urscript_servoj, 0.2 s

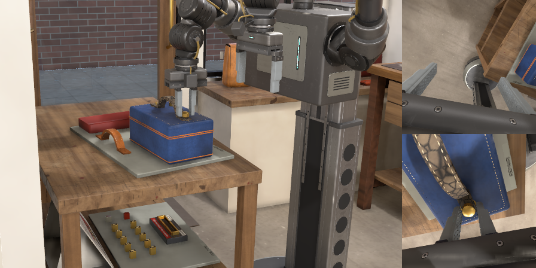R joints 119 -4 -115 90 -62 29 -73, 503 13 151, 0 0 -100, -98 22 0, 27. L joints 143 32 -131 100 -75 41 148, 505 311 292, 0 0 -100, 0 -100 0, 110. Torso joints 706. Base. Camera 1415 1323 586, -57 -77 -30, -81 59 2
servoj([2.0831, -0.0758, -2.0071, 1.5674, -1.0889, 0.5131, -1.2655]) # right
rq_move(192) # right
servoj([2.4910, 0.5525, -2.2895, 1.7467, -1.3010, 0.7107, 2.5789]) # left
rq_move(0) # left
set_torso([0.706])
set_base([0.000, 0.000, 0.0000])

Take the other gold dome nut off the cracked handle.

servoj([2.0358, -0.0612, -1.9304, 1.5496, -1.1860, 0.4711, -0.8055]) # right
set_base([0.000, 0.000, 0.0001])
